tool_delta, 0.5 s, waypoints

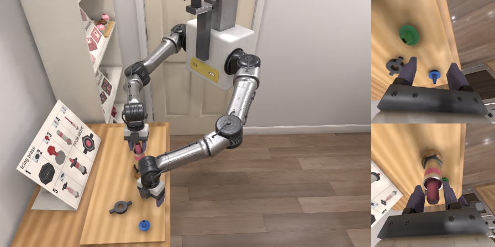R -191 841 825, 0 99 -10, 100 0 -4, 42. L -121 944 642, 0 100 0, 85 0 -52, 68. Base. Camera 1031, 1 65 76, 100 -1 0

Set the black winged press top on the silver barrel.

R485474428500500500500 L500500500 B500500500
